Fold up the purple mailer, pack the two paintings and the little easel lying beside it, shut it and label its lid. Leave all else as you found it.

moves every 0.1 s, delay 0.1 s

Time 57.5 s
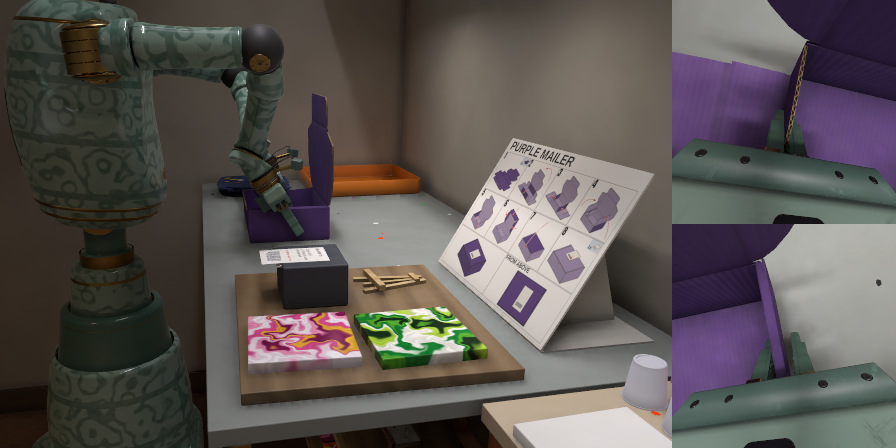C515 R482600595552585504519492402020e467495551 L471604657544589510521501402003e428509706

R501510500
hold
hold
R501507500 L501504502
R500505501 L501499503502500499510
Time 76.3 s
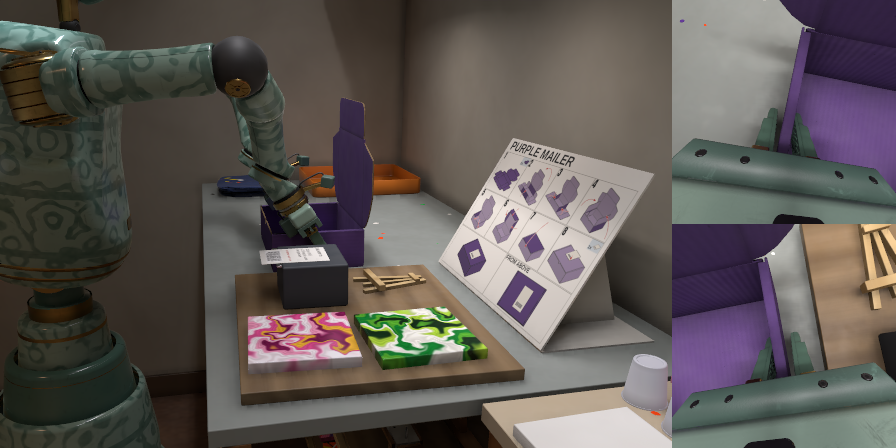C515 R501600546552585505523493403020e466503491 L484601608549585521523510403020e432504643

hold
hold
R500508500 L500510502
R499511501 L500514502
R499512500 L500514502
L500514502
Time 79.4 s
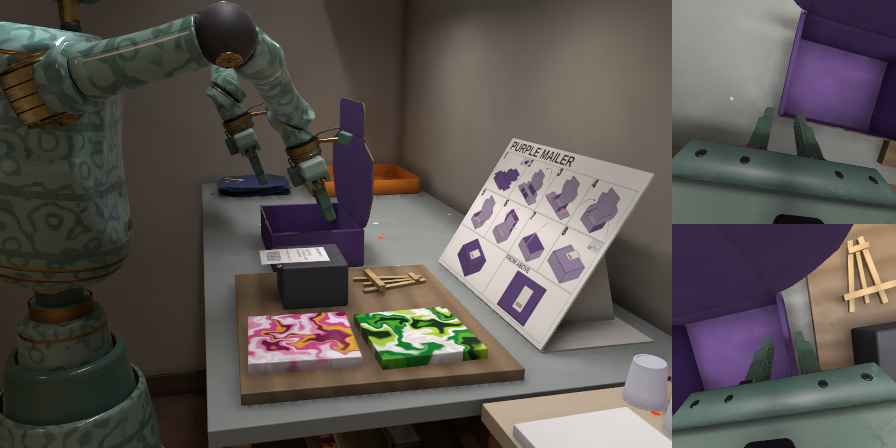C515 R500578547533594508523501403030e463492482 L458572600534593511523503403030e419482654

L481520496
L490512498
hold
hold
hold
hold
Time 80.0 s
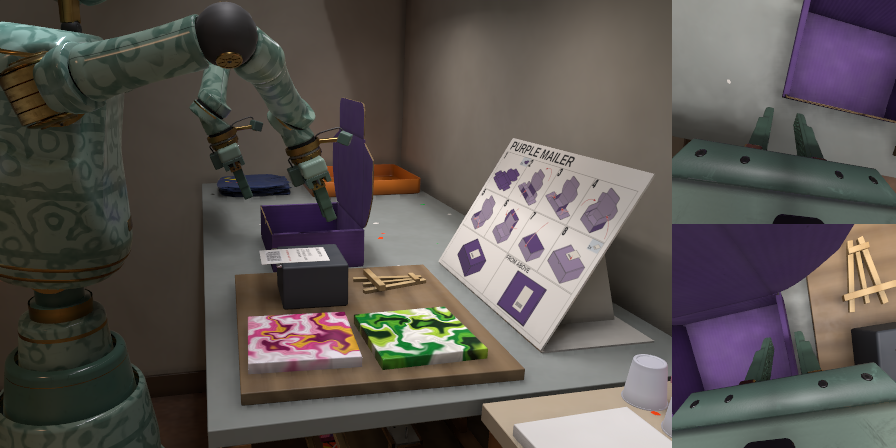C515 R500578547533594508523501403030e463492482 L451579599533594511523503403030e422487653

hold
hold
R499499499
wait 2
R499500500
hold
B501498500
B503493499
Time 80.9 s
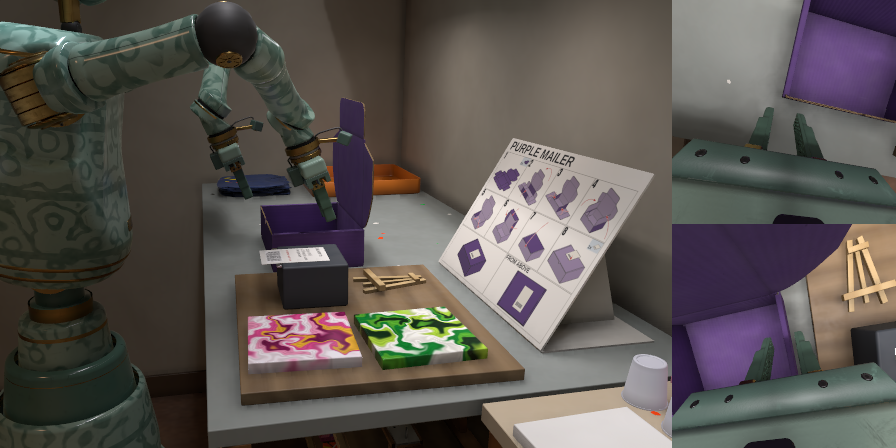C515 R500578547533594508523500403030e463491482 L451579599533594511523503403030e422487653

B507485499
B511478499
B514471498
B517465497
B520460497
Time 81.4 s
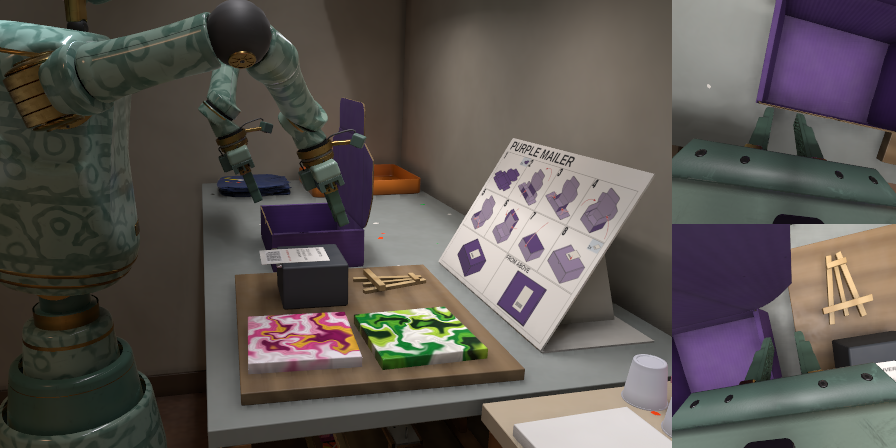C515 R508578536533594508522500402030e469491473 L459579589533594510523503403030e429487644

B522456497
B523454496
B523452496
B523452496
B523453497
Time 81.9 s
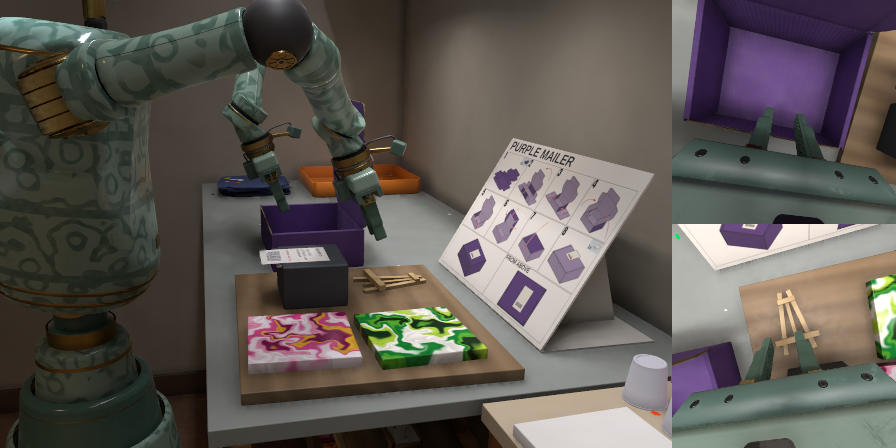C515 R525578513533594508521500402030e485491451 L477579565533594510521503402030e447487622

B522455497
B520459497
B518464497
B515470497
B511477498
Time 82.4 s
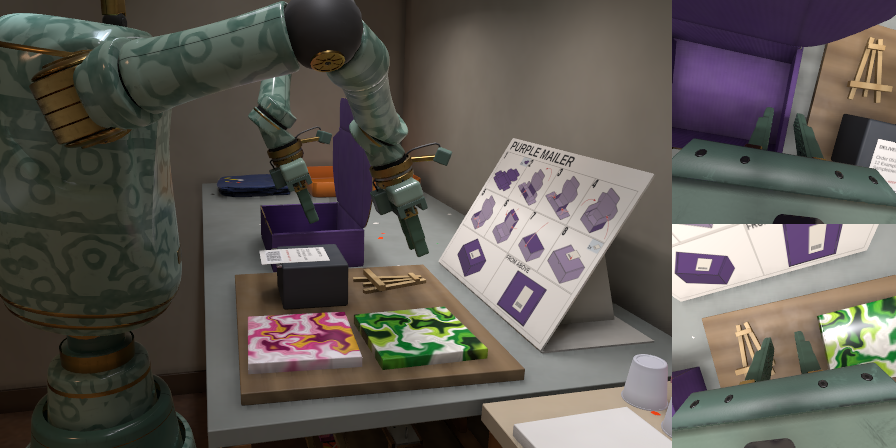C515 R540578491533594507520501402030e500492429 L493579544533594510520503402030e464487601

B508484499
B504492500
hold
hold
hold
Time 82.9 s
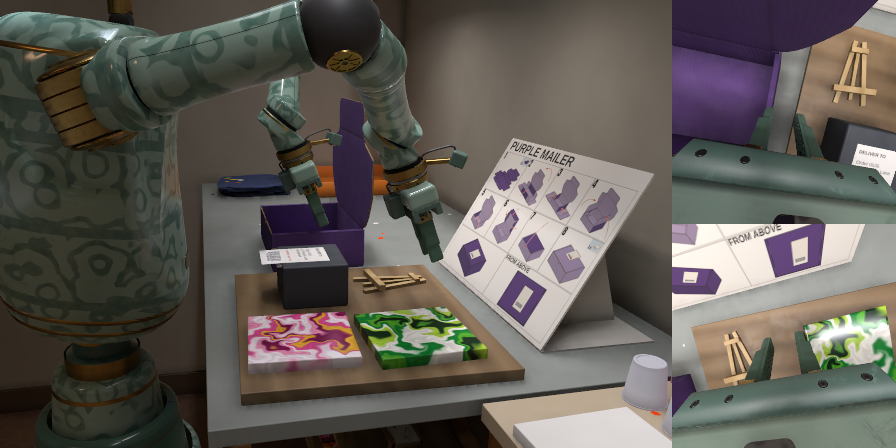C515 R544578486533594507520501402030e505492422 L496579539533594510520503402030e469487594

hold
hold
hold
R498499499 L499498499
R492501490500500502500 L499488495
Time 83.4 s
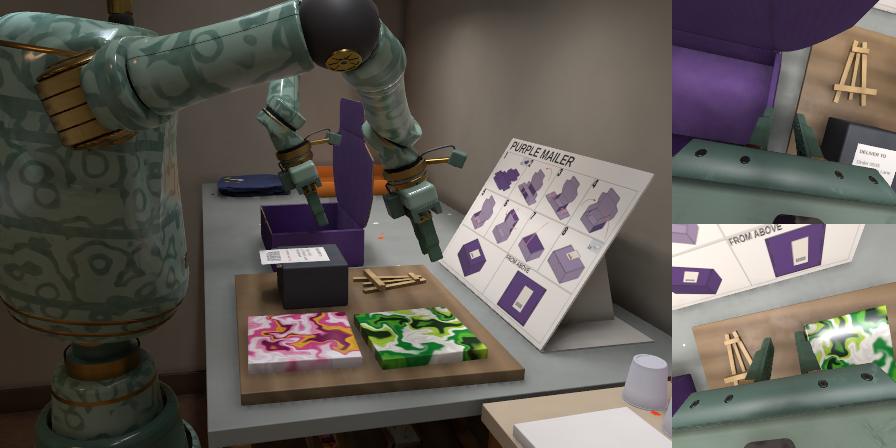C515 R544578486533594507520501402030e505491422 L496579539534594509520503402030e469487594

R484503479500500504497 L498475491499500501500
R473505466501501505500 L497460485499500502500
R465506457500501507495 L497449481499501503497
R462507453500501508500e483514447 L497445478499501503500
R461508453500501508495e478522442 L497447476498500504500
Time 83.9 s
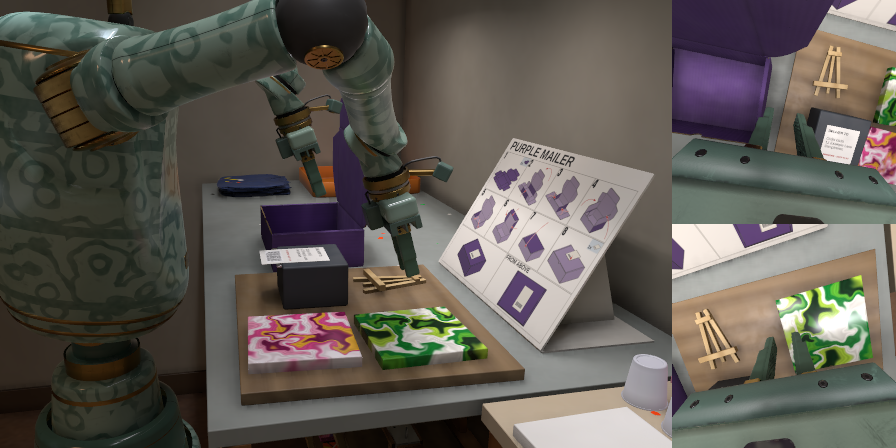C515 R531580470525596508519503402022e501491408 L495559532531595508519502402026e465477593

R462508452500501509500e472523444 L496460468498501505500
R462507452500501509495e466522447 L494475459497501506494
R461507452500501508500e459525449 L493492449496501507500
R462507452500500508496e453524453 L493503442495502508494
R462508452500500509500e448524458 L493508440495502509500
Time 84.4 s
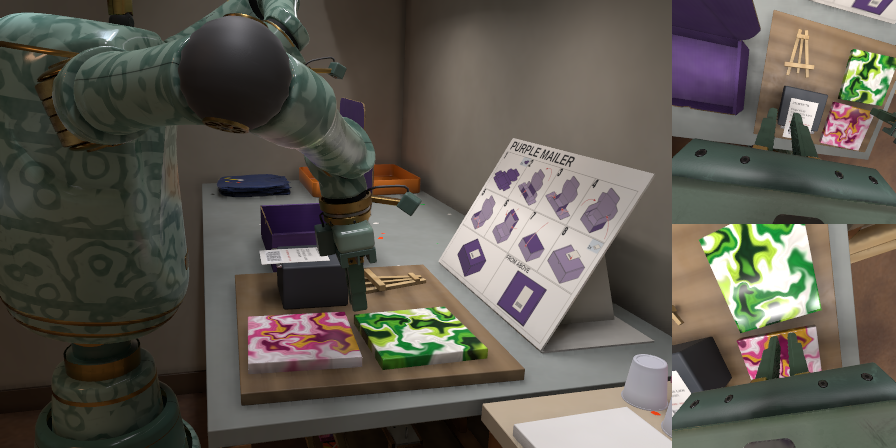C515 R511584444511599508516507402007e484503378 L492545511520598502517498402015e467469581

R462507454500501509493e446520465 L492512442495502509495
R470505463500501507500e454515476 L493522450496502507500
R479504474499500505500e466511485 L495534460496501505500
R488502486499500503500 L497546471497501504500
L498555479497501503497
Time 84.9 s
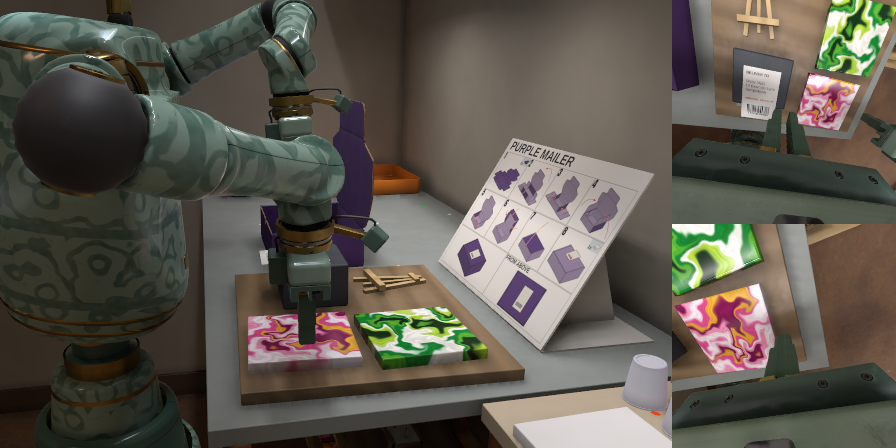C515 R495587424499600509515509402000e459513361 L489557484506600495515494401009e478479558

R500500500 L498558482497501502500
L498556483498501502495
L498545485
L498532489499500501500
L499517495
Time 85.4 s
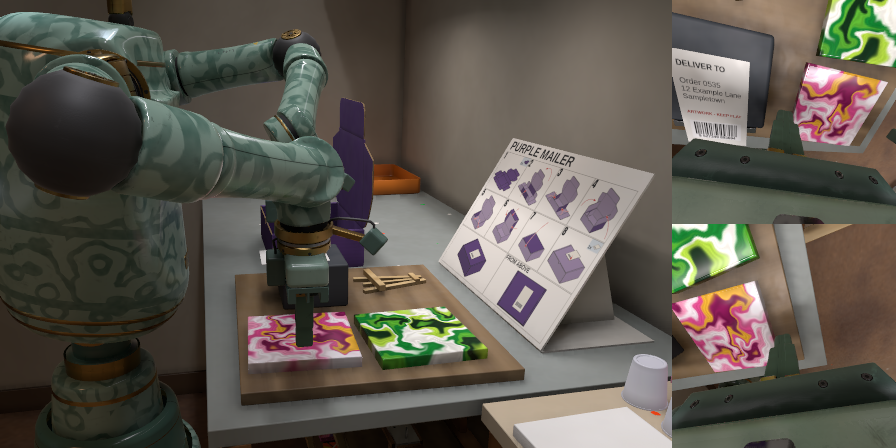C515 R495587424499600509515509401000e457514361 L488585474502600492514492401000e485498546

hold
hold
hold
R499510501 L499510500
R498520503 L499521499
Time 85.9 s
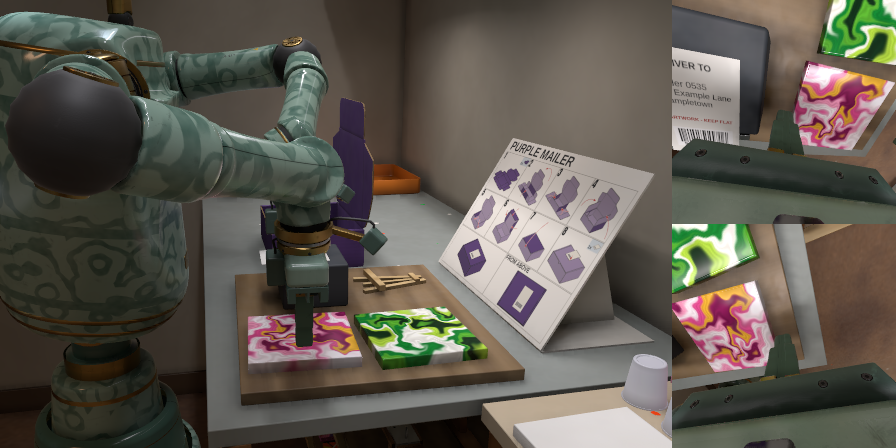C515 R495588424499600509515509401000e457514361 L488588473501600492515491401000e485502544

R498523503 L500523498500501500500
R499520503 L500519498
R498516502 L500516499
R499512502 L500512499
R499506504 L500507497
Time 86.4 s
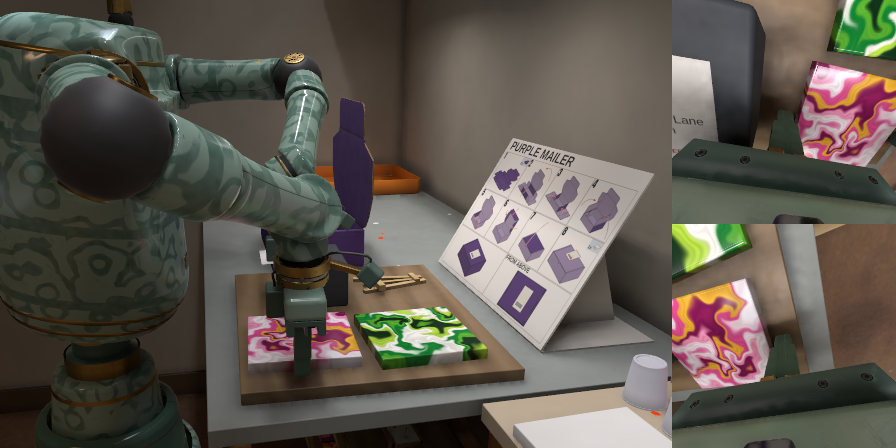C515 R494598425498600509515509401000e462515363 L487598472501600492514492401000e485509542

R499501507 L500502493
R499499509 L501500492
R498498508 L501498493
R499493505500501500500 L500492496
R499484503 L500484496
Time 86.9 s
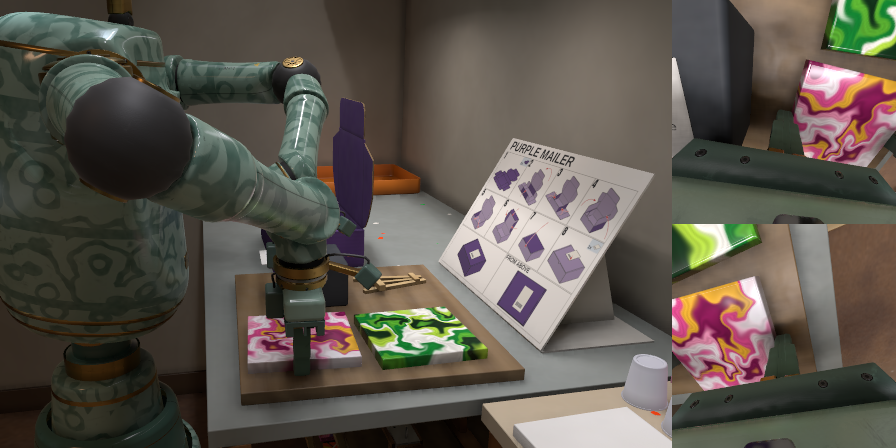C515 R494599428499600508514508401000e466515365 L488600470501600493514493401000e485511539

R499472503 L500472496
R499462503 L499461496
R500456504 L499455497
R499455508 L498455501498500500500
R498466521 L498465514
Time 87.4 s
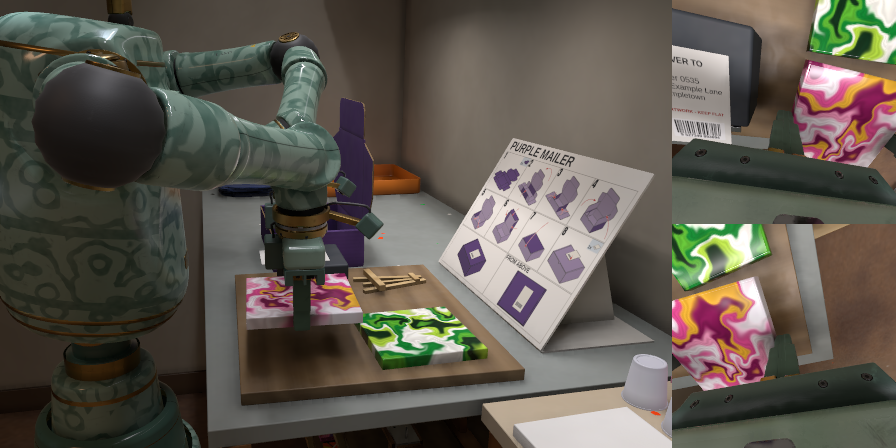C515 R494581429499600507513508401000e461513362 L488582470502600493514493401000e484500541

R497479534501499500500 L497478527
R497490546 L496489538
R496496552502499500500 L495495545498499500500
R495499555502498499500 L494498547
R495499555 L494498548
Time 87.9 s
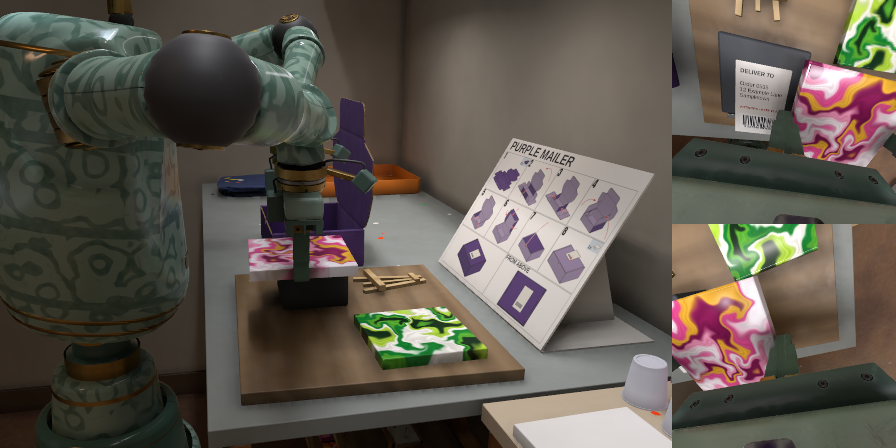C515 R492574449498600507515507401000e478507373 L486574490502600493516492402000e483491559

R496499555 L494498548499500501500
R496499555503499500500 L494499548499499501500
R496499555503498500500 L494499547
R496499555 L494499547
R496498555 L494499548499500500500
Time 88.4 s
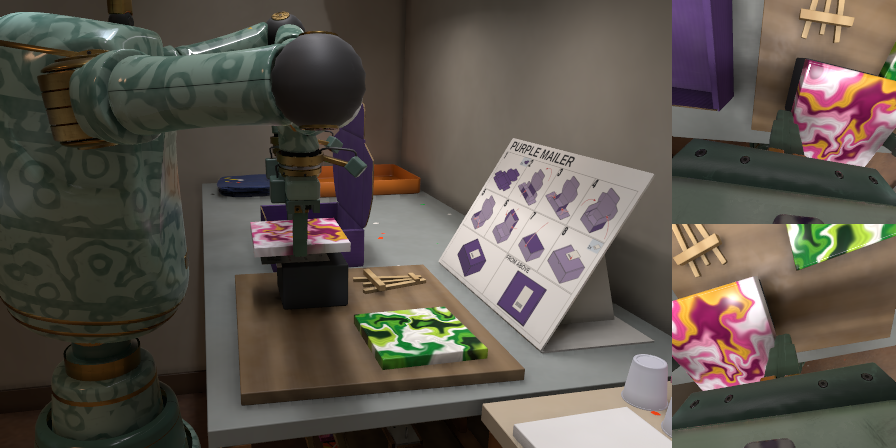C515 R490574476498600507517507402000e500506400 L483574518502600493517492402000e475488585

R496498556502499499500 L495499548499499500500
R496499556502498499500 L495499548
R496499555 L494498547
R496499555503499499500 L494498547499500501500
R496498556 L494499547499499501500e454518541
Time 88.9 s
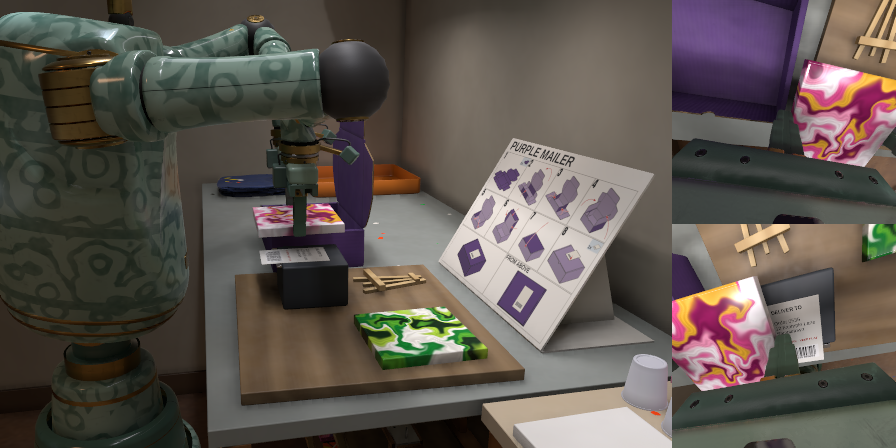C515 R488574504498600506518506402000e508506430 L481574546502600493519492402000e457488609

R496498556503499499500 L494500547e452527538
R496499556 L494500547e450529533
R496499556503499499500 L495499547499499500500e450524525
R496499556503498499500 L494500547e452522519
R496498556 L495500547e455521514
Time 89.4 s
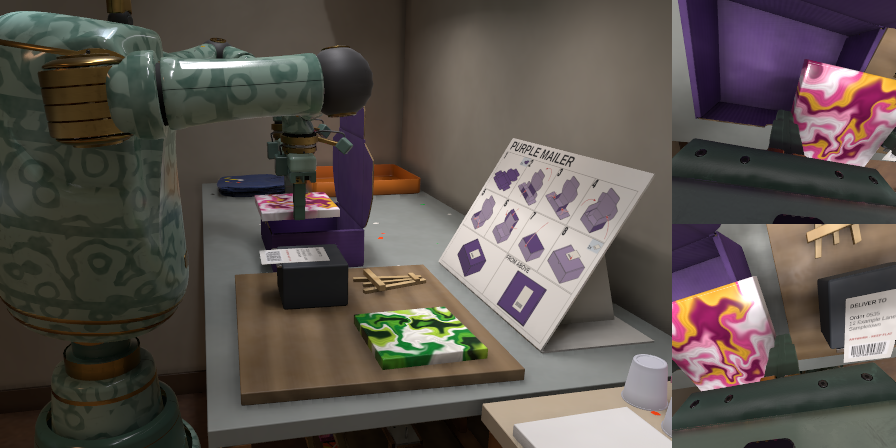C515 R486574532498600505520506402000e505508457 L478574573502600493521492403000e430499627

R496498554 L495499545499500500500
R496499544 L494499536
R497498533504499499500 L496499524499500500500
R499498519 L498499510
L499499500
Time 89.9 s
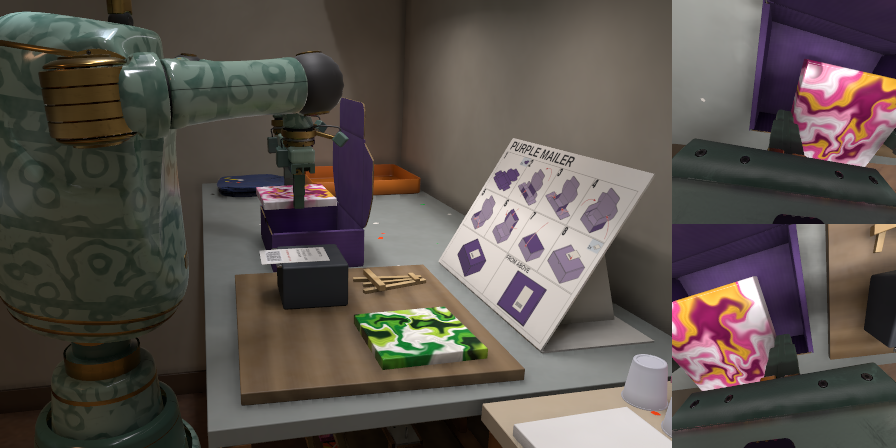C515 R485574552498600506521506403000e495509478 L476574594502600493522492403000e411508631

hold
hold
R503503505 L503504496
R508509507 L507510497
R513515508 L512516497
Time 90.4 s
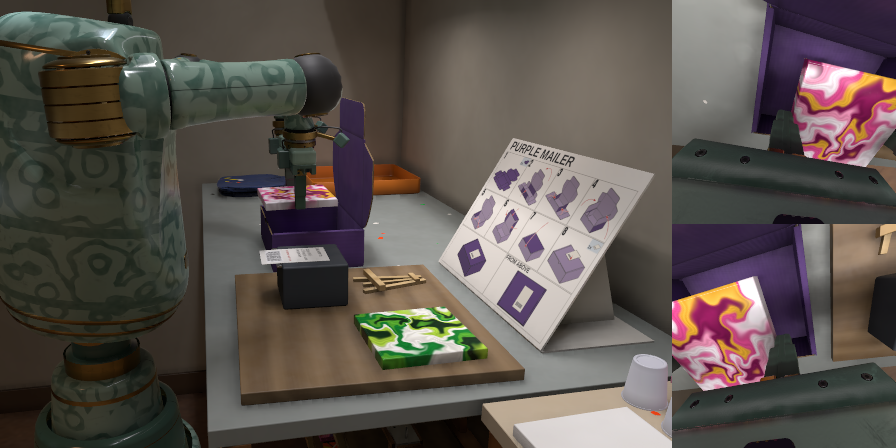C515 R486575554498600507522507403000e495510479 L477575595503600493522493403000e411508631

R514520508 L515521497
R512526508 L513526496
R509531508 L510530496
R505533507 L506534495
R502534506 L503535494
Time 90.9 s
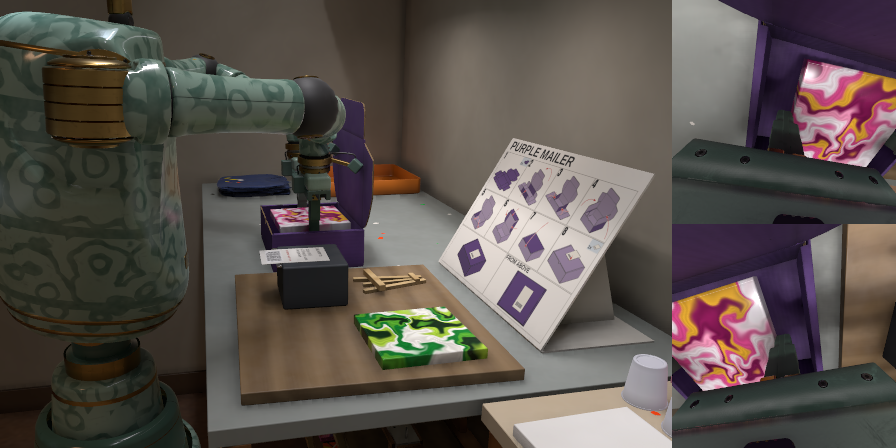C515 R492587555498600507521507403000e493518481 L483588596502600493522493403000e420508630

R500528506 L501528494
R499520506 L501520494
R499515506 L501515494
R499512504 L500512494
R500505499 L499506498
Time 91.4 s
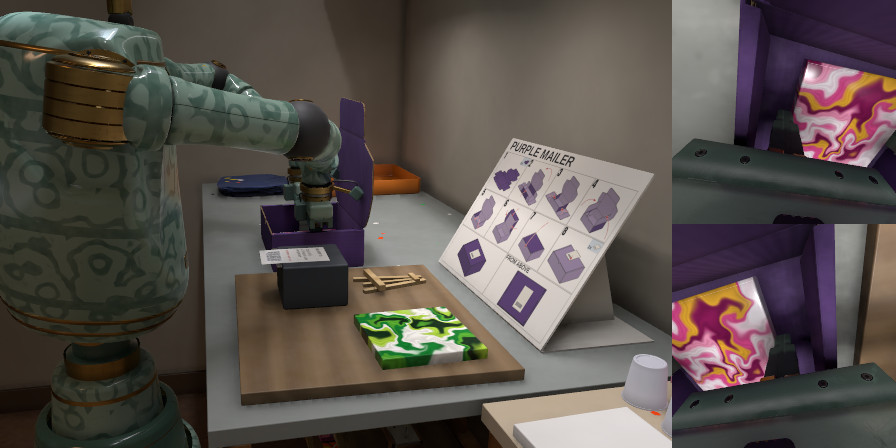C515 R493603556498600507522507403000e491527483 L484603597502600493522493403000e426512629

R500497495 L498498503
R501486495 L498485504
R500474496e509487491 L497473502
R497459496500500500500 L495459501
R494450495 L492450501
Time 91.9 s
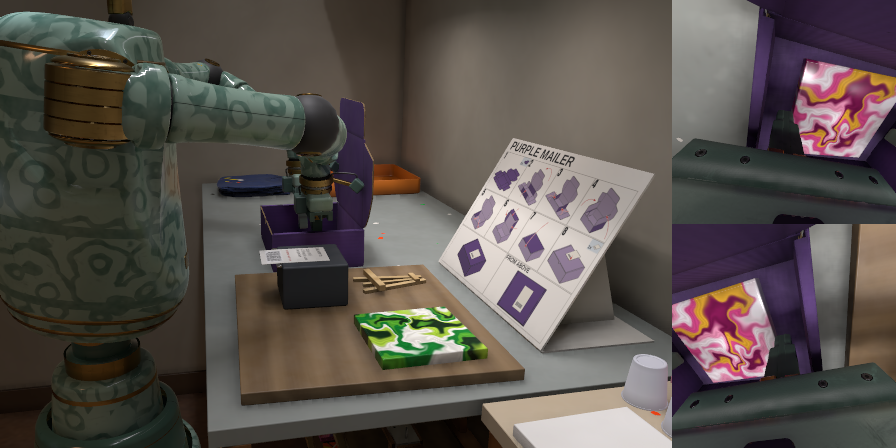C515 R493595554498600509522509403000e494524479 L483596598502600492521491403000e422511630

R493455495 L491455500
R493468495 L492468500
R496484497 L496484500
R499495499 L499495500
R500499500
